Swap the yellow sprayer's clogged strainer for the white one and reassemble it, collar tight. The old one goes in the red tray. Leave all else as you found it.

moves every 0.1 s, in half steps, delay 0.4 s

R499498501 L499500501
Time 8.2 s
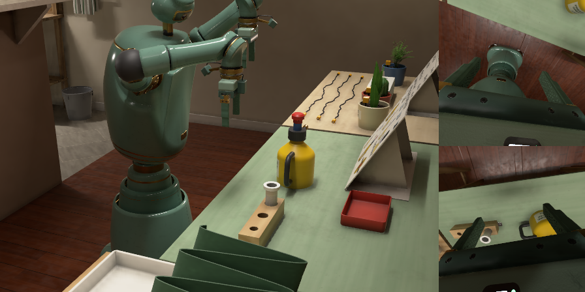C521 R510629634499600499528501596110e441581613 L526604720499600500472500404110e529559791

hold
L497498500499502501500
R500500500 L495498497496502504500
L490500495493504507500e500498506
L486500494492506509500e497494508
L481498490489506512500e499498511
L477496486485508516500e502500514
L474492486481508517500e503500519
L468488483478508520500e503500521
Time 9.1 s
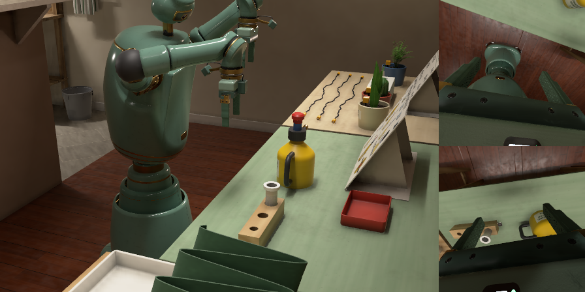C521 R510629634499600499528501596110e441581613 L524604719495600495469494405110e529559793

L464486478474506525500e502500523
L466478474470504527500e501500526
L463470471467502529500e503502527
L464460468464498532500e503502527
L467450466460494533500e503502530
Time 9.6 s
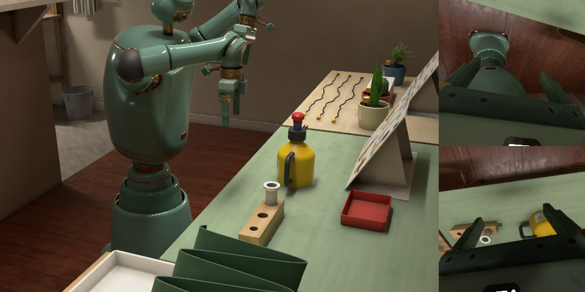C521 R510629634499600499528501596110e441581613 L516602714476594478466470411110e530559797

L474438464458490534500e502504533
L486428464457482536500e501504534
L499420463457476539500e499504535
L516414467457470541500e499506538
L536412471457462541500e499508541
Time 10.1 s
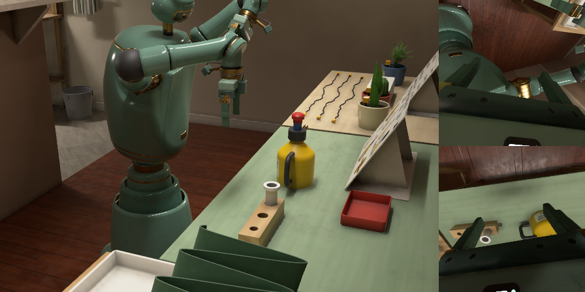C521 R510629634499600499528501596110e441581613 L507590705453570447483434427110e530559805

L558414478459456542500e499508541
L579420489465450542500e498508542
L599432500471444545500e498510542
L615452512476440545500e496512541
L627476526485436546500e495512542
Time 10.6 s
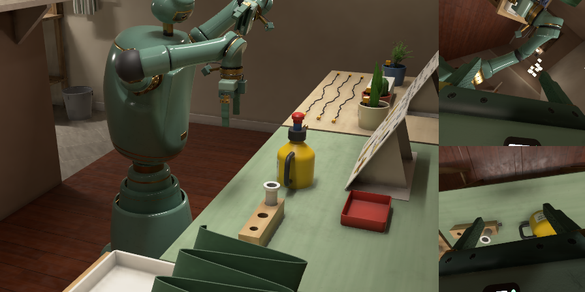C521 R510629634499600499528501596110e441581613 L515567696457524413531413461110e529560815

L631500541493434546500
L628524557500434545500e493512541
L622550571509434546500e492512539
L609576583519438548500e491512538
L588592593524442548500e489512536
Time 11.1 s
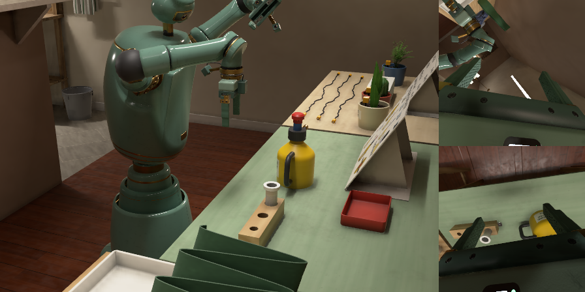C521 R510629634499600499528501596110e441581613 L546557701508499400574434507110e528563826

L565604600528448547500e488512535
L541612606534454547500e488510532
L518612610540460548500e488510529
L495608612544468546500e489510526
L478600608546476542500e489508523
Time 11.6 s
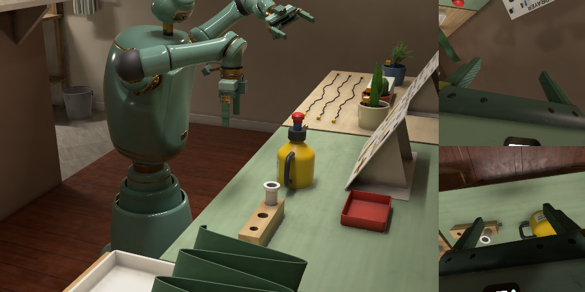C521 R510629634499600499528501596110e441581613 L573578724554529421583465544110e526567837

L464586601544484541500e492510521
L452572596543490539500e492510518
L447560590542496538500e491506516
L446548580536502535500e492506515
L446536572532506533500e494508514
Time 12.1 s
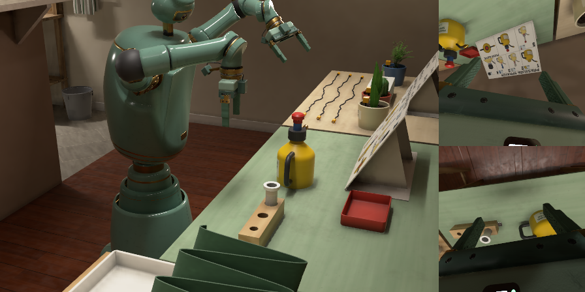C521 R510629634499600499528501596110e441581613 L572607753549575456581480556110e523571845

L448528565529508530500e495506510
L453520558527510527500e495506510
L458514549523512523500e497506508
L462510542517512519500
L470506535515510516500
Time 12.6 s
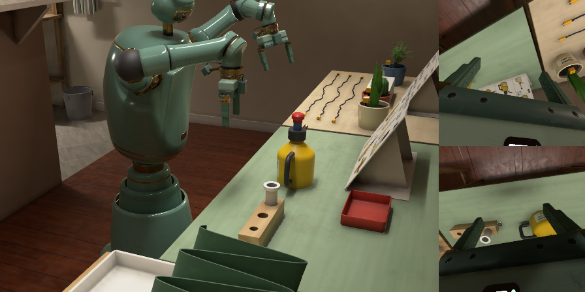C521 R510629634499600499528501596110e441581613 L557620774521596484587489548110e520573850

L477502528512508513500
L483500520509506510500
L488500513507504507500
L493500507
L496500501501502501500
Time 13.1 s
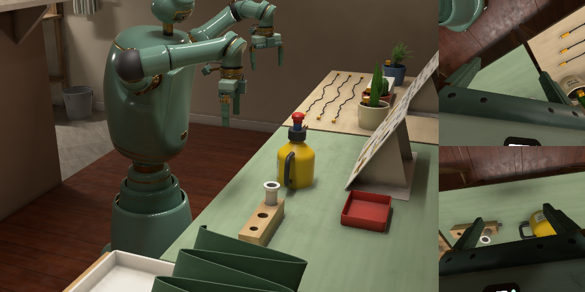C521 R510629634499600499528501596110e441581613 L548622785504600497593498538110e519575852

L499500501
hold
hold
hold
B502499500
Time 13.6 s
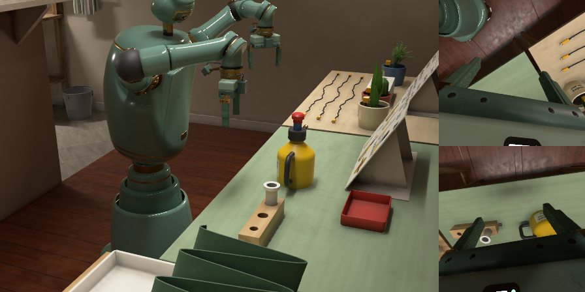C521 R510629634499600499528501596110e441581613 L546622787500600500594500535110e518574852

B504496499
B507494498
B510492497
B512490497
B514488496
B516486495
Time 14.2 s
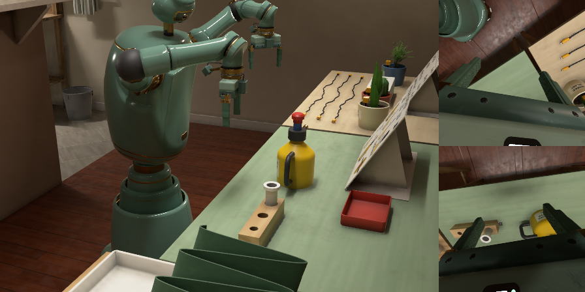C521 R511629632499600499528501596110e442581611 L547622785500600500594500535110e520574850

R499500499 B518484495
B521483495
B522482495
B523480494
B525479493
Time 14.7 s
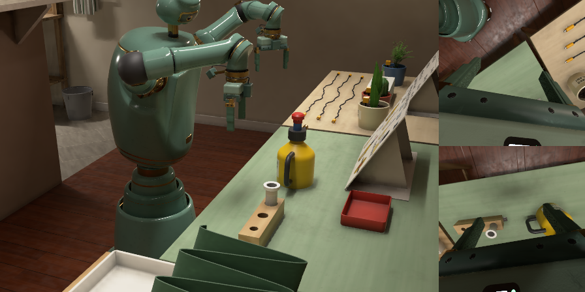C521 R515629622499600499530501595110e446581601 L554622774500600500594500533110e528574840

B526479493
B526478493
B526478493
B526478493
B526477493
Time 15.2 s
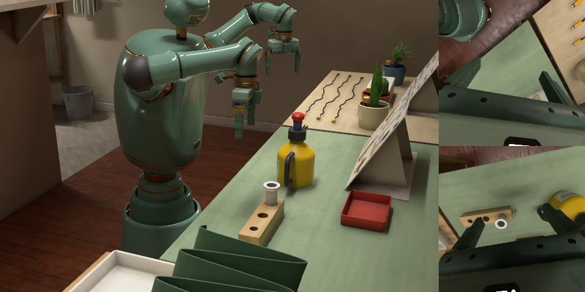C521 R522629604499600499532501595110e452581587 L565623754500600500595500531110e539574823

B526478493
B526479493
B524480494
B523481494
B522482494
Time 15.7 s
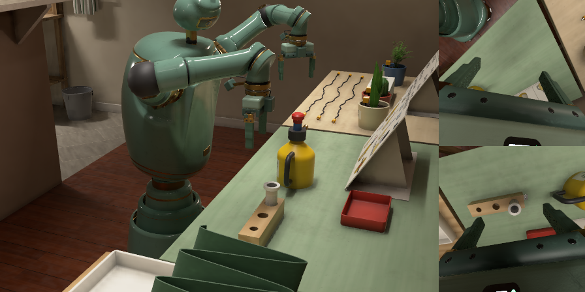C521 R528629587499600499535501594110e458581570 L574622736500600501596500528110e551574804

B519483495
B517485496
B516487496
B514489496
B511491497
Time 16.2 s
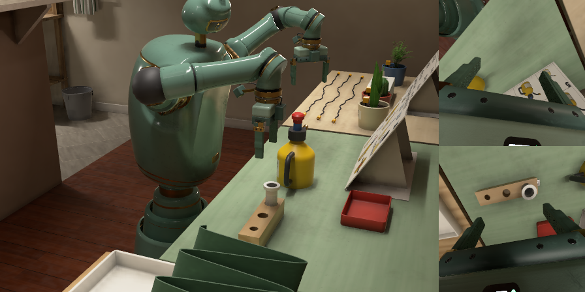C521 R533629570499600499537501593110e462581556 L583623718500600501597500526110e561574788

B508493498
B506495498
B504497499
hold
hold
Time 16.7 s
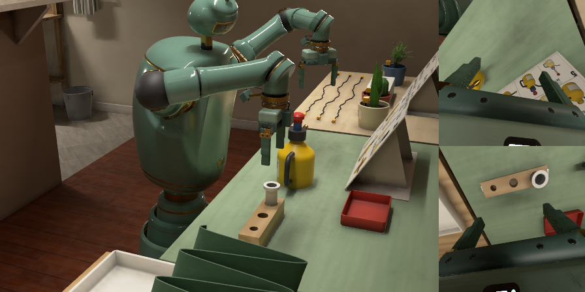C521 R536629562499600499538501593110e465581548 L587623710500600501597500525110e567574778

hold
hold
R504500501499500499500
R511500502497498497500
R519498503495498493500
